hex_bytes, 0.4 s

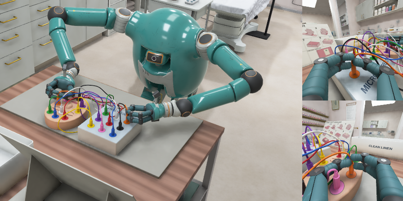R -301 820 1290, -6 0 -100, -99 -10 6, 0, tips 0 -11 128, 12 3 130, -12 8 131. L -22 802 1174, -94 -1 -33, -33 16 93, 0, tips 0 9 129, 12 -4 130, -12 -9 131. Base. Camera 912, 5 53 85, 100 -9 0

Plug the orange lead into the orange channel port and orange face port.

71D7EA7F480783E801FFF80080080080080080080080080072381C7FD80E8367FCFF7800800800800800800800800800800800800
